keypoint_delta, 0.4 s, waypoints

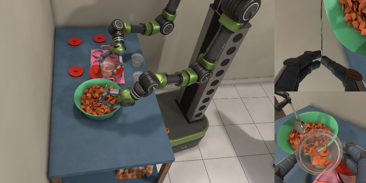R -63 913 969, -40 56 -73, -87 0 49, 63, tips 0 -42 145, 12 40 147, -12 37 147. L -68 880 715, -98 20 -2, 20 90 -40, 0, tips 0 9 144, 12 -5 146, -12 -5 145. Base. Camera 1839, 8 75 66, 99 -11 0

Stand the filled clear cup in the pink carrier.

R460468525455509523494509528t500509499i500493499m500492499 L500499500499502499499502499t500475486i500522486m500523486
